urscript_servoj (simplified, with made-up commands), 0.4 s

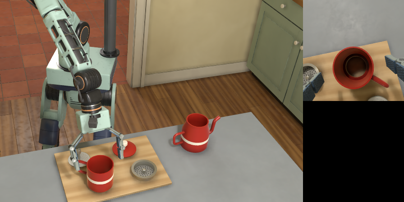R joints 17 37 47 106 -47 29 -153, 578 210 106, 35 20 -91, 49 -87 -1, 137. Torso joints 368. Camera 1542 387 1094, -80 -2 -59, -8 99 7
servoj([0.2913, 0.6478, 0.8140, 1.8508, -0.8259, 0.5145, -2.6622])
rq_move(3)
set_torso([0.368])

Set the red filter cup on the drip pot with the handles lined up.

servoj([0.2491, 0.6789, 0.7635, 1.8467, -0.8693, 0.4757, -2.6235])
rq_move(48)
